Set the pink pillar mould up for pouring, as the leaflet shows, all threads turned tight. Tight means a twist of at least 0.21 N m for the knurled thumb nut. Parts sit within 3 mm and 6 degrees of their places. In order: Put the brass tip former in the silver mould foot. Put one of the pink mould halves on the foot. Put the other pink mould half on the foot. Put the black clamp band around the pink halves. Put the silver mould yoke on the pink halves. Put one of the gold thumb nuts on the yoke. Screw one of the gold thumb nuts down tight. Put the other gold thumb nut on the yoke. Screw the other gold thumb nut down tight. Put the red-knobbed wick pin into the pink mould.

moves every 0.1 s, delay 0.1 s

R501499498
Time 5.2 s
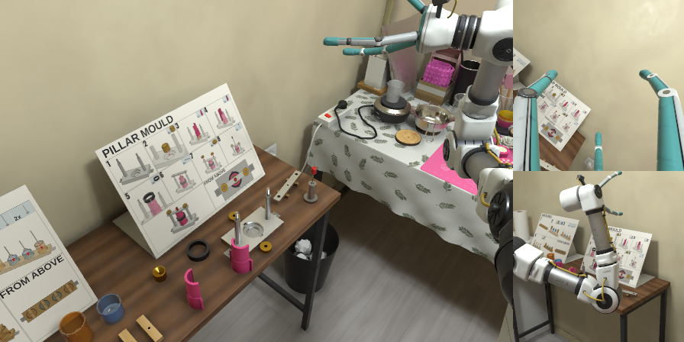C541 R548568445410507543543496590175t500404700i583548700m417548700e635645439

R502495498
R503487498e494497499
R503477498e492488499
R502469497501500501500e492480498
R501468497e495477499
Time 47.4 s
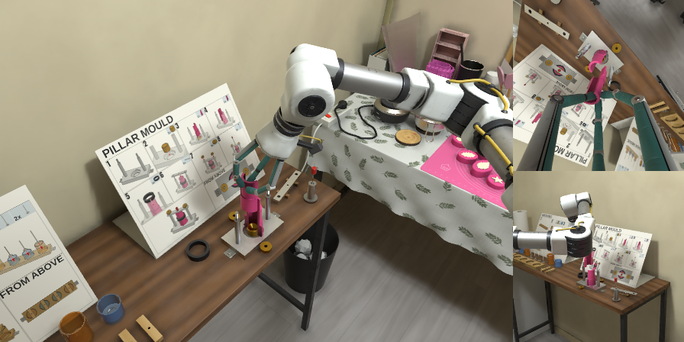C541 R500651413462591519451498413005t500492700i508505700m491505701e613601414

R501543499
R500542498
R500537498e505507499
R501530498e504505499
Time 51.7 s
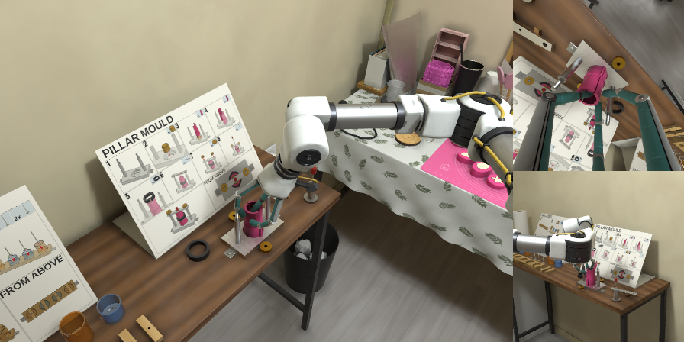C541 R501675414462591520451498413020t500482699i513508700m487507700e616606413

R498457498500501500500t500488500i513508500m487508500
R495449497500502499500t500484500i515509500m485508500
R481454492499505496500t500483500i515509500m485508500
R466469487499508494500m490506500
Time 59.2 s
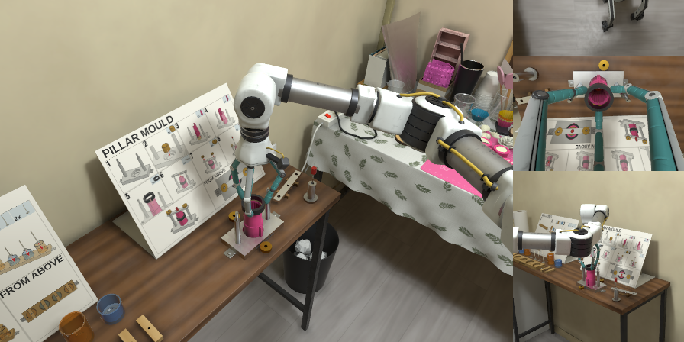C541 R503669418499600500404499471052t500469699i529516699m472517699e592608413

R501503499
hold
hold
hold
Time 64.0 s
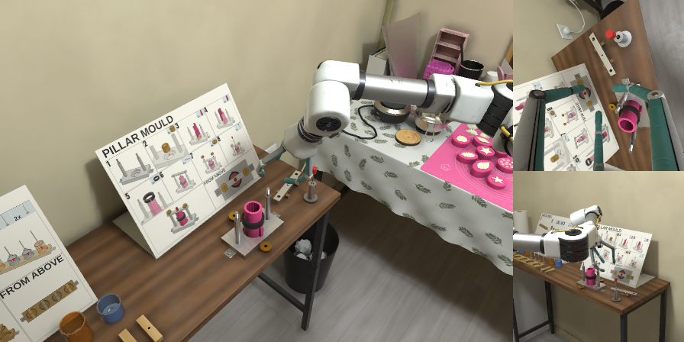C541 R519662443471587539502542409063t500462700i533519699m467519699e630599411

R520510533505453474500
R518513531502454474500
R516521528501458476500
R514530523500464480500
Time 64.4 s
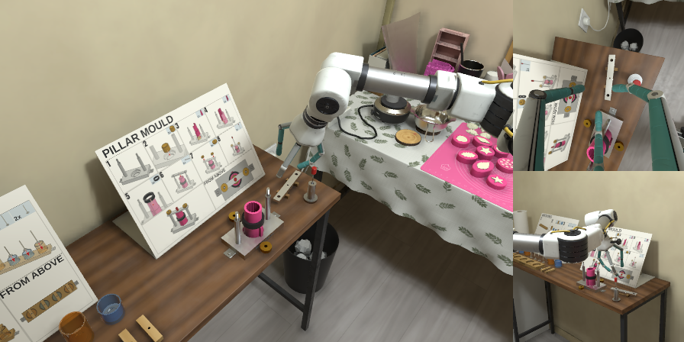C541 R527667454479593529561536429063t500462700i533519699m467519699e628600412

R510535515500475487500
R506534508500485493500e493506501
R503523502e495503501
R501511500501498499500e496500501
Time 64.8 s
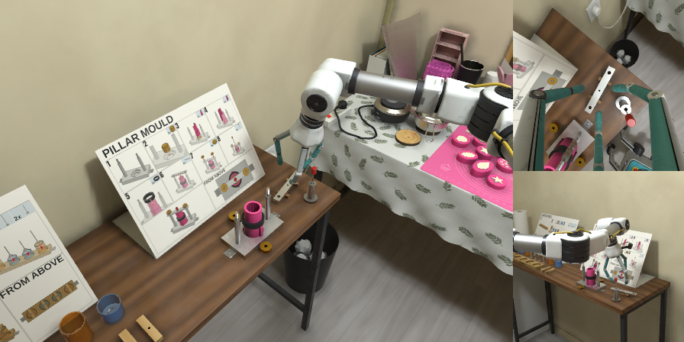C541 R530679459486596523583524450063t500462700i533519699m467519699e625602412

hold
hold
hold
Rt500507500i493496500m506496500
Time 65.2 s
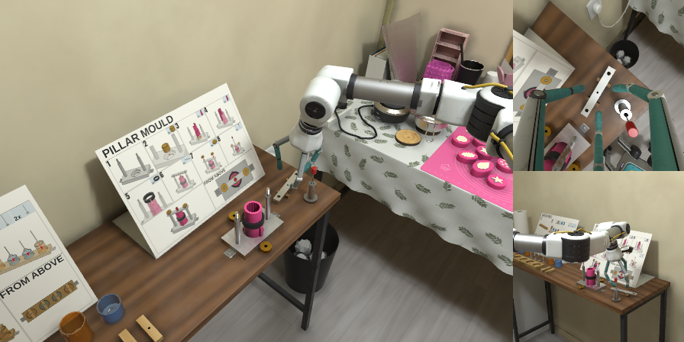C541 R530681459486596524584524451063t500462700i533519699m467519699e625602412

R501498498i496498502m504497502
Ri496498502m504497502
Ri495497501m505497501
Ri493496500m507496500
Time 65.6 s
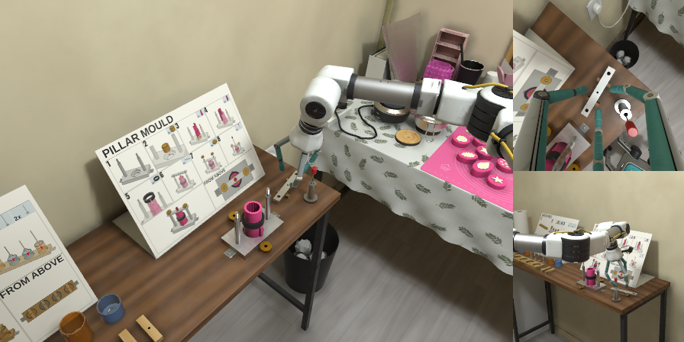C541 R531681459486596524584524451050t500469700i527516701m473515701e625602412

Ri493496500m507496500
Ri493496499m507496499
Ri493496499m507496499
Ri493496499m507496499
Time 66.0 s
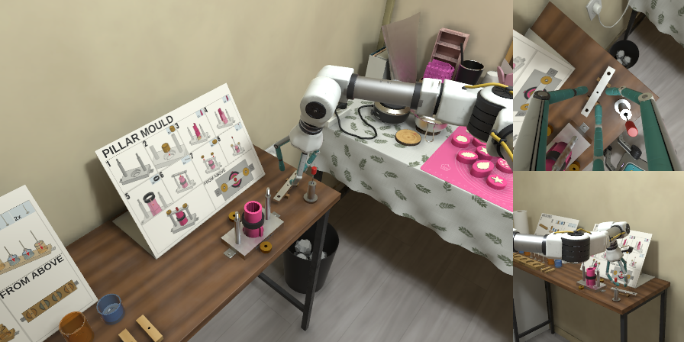C541 R531681459486596524584524451035t500469700i518510700m482510700e625602412

Ri493496499m507496499
Ri494497499m506497499
hold
Ri498499500m502499500
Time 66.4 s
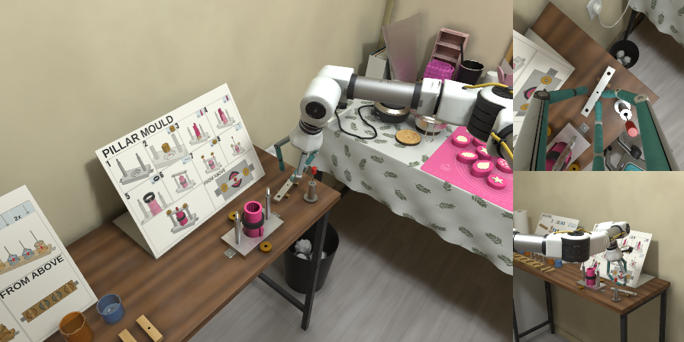C541 R531681459486596524584524451024t500469700i510506699m490506699e625602412

R500499499499500499500
R500503500494500496500
R499508502488500492500
R498515503482500490500
R498521502481500489500
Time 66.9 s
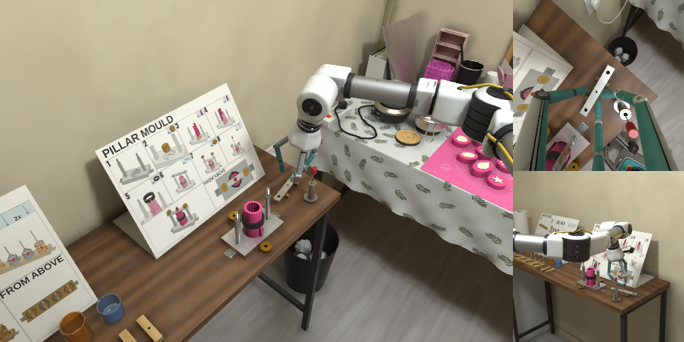C541 R531683459492598516585515449023t500469700i510506700m490506700e617604413

R499523501486500492500
R501522499
R501514498
R501506498
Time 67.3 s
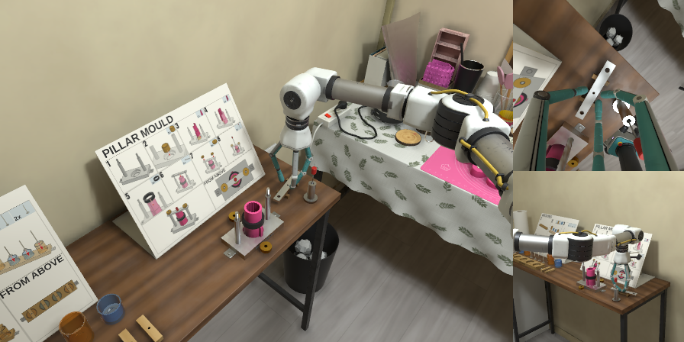C541 R531691459500600500585499448023t500469700i510506700m490506700e608608414

hold
hold
hold
Rt500503500i497498500m503498500
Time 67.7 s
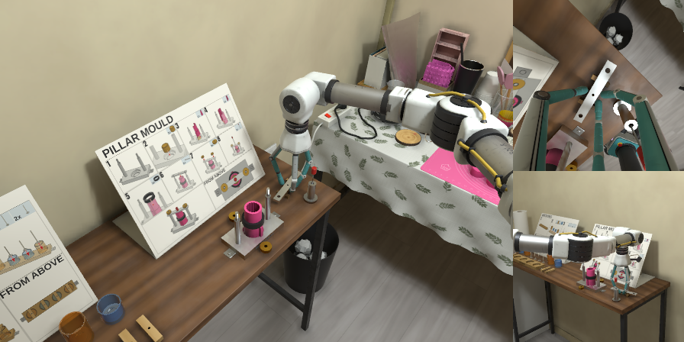C541 R531692459500600500585500448023t500469700i510506700m490506700e608608414

Rt500506500i496497500m504497500
Rt500506500i495497500m504497500
Rt500506500i495497500m505497500
Rt500505499i495497498m506497498
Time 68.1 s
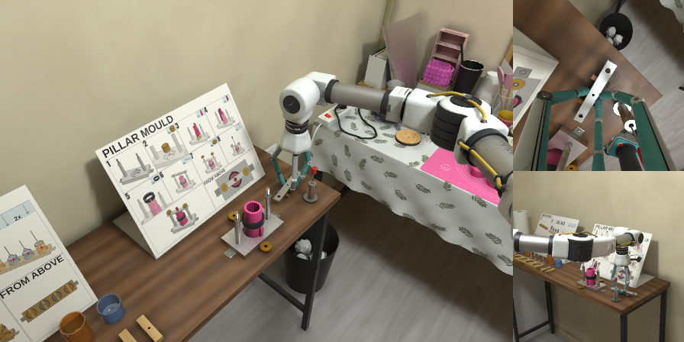C541 R531692459500600500585500448014t500473700i505504700m494504700e608608414

Rt500515495i484490491m517490491
Rt500524491i474484484m527484484
Rt500526491i471482483m529482483
R501496498
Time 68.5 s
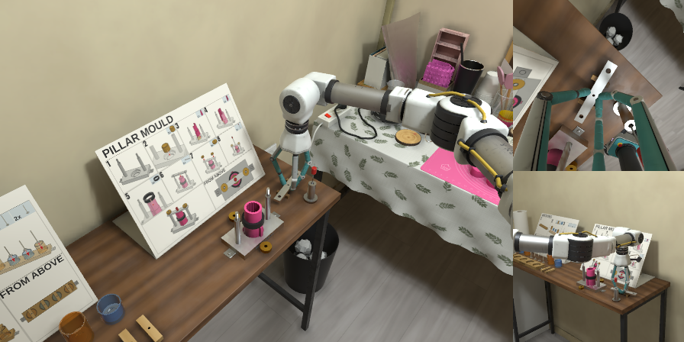C541 R531692459500600500585500448010t500476699i504503699m496503699e608608414

R501485498i471482484
R500471498
R498454496
R496442492
